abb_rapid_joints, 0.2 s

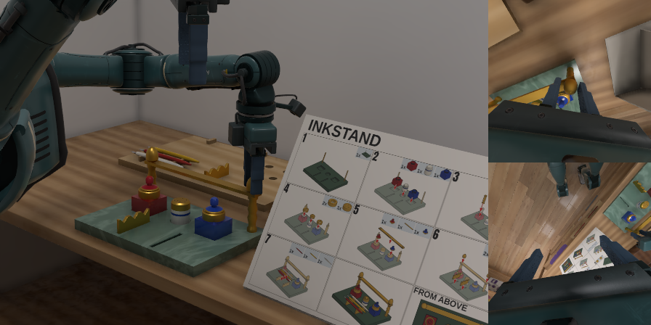R joints 147 33 -105 102 -40 99 -114, 332 -117 401, 0 0 -100, 0 100 0, 110. L joints 76 44 -71 97 -99 100 56, 484 215 114, 0 0 -100, 9 -100 0, 33. Torso joints 370. Base. Camera 213 -1132 613, 17 93 -32, 98 -17 3
T_ROB_R: MoveAbsJ [147.2,32.9,-105.2,101.8,-40.5,98.6,-113.9], vmax, fine, tool0;
T_ROB_R: g_MoveTo 110.0;
T_ROB_L: MoveAbsJ [75.8,44.0,-71.2,97.0,-99.2,100.2,55.7], vmax, fine, tool0;
T_ROB_L: g_MoveTo 32.9;
Set_torso [370.0];
Set_base [0.0,0.0,0.0];

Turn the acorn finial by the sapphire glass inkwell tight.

T_ROB_L: MoveAbsJ [74.7,43.7,-69.6,96.9,-99.9,101.0,83.9], vmax, fine, tool0;
